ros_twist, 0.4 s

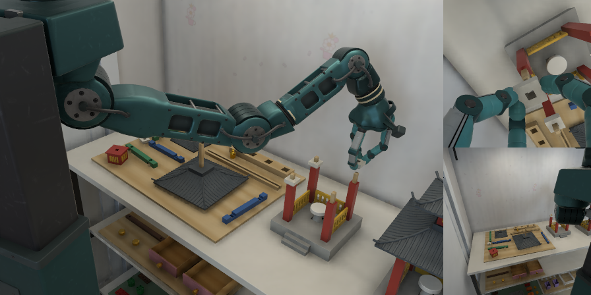R 478 -469 207, 0 2 -100, -24 97 2, 16, tips 0 -7 153, 31 18 152, -6 3 153. Base. Camera -465 -523 732, 79 36 -50, 42 -91 2

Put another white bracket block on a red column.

twist: {linear: {x: -0.002, y: -0.005, z: -0.017}, angular: {x: 0.00, y: -0.01, z: -0.01}}
gripper: {position: 0.002}
thumb: {thumb_x: 0.000, thumb_y: 0.000, thumb_z: 0.000}
index: {index_x: 0.000, index_y: 0.000, index_z: 0.000}
middle: {middle_x: 0.000, middle_y: 0.000, middle_z: 0.000}
cmd_vel: {linear: {x: 0.000, y: 0.000}, angular: {z: 0.000}}
